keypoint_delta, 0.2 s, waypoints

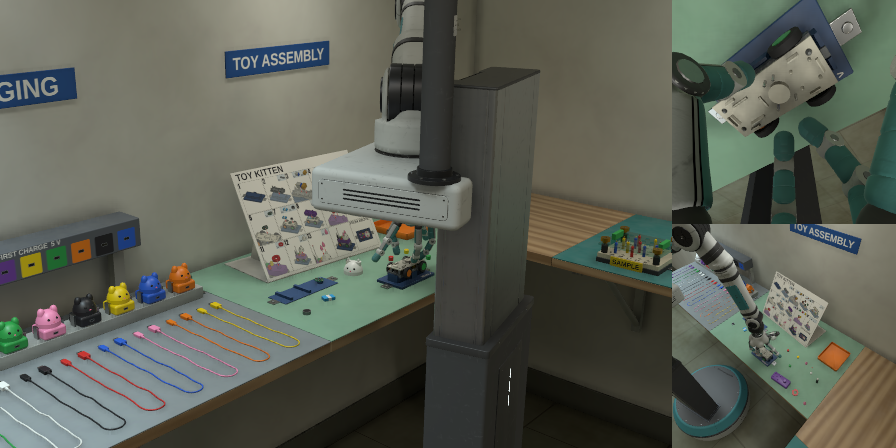R 197 740 2064, 0 100 0, 74 0 -67, 43, tips 0 -47 147, 110 -36 132, 12 17 147, -12 17 148, -107 -34 135. Base. Camera 811, 0 30 95, 100 0 0

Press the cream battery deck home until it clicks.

R500494500497501503504501497t500500500i500500500m500500500r500500500l497499499
